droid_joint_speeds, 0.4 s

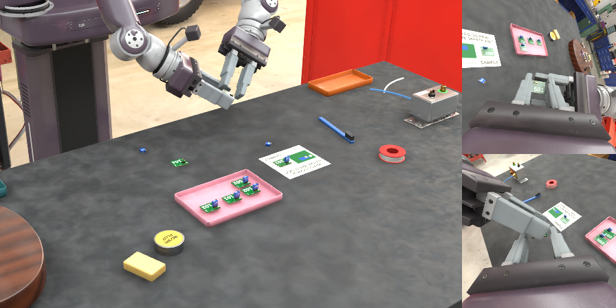R joints -5 21 64 65 105 43 35, 550 2 974, 46 70 -54, 84 -54 1, 44. L joints -3 28 46 77 102 45 77, 562 14 994, 45 -71 -55, -45 -71 55, 29. Torso joints 760. Camera 1608 -882 1585, -67 57 -48, 64 77 2

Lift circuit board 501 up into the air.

[0.01, 0.00, 0.00, 0.00, -0.01, 0.00, 0.00, 0.53, -0.01, -0.01, 0.00, 0.00, 0.01, 0.00, -0.01, 1.00, 0.000]
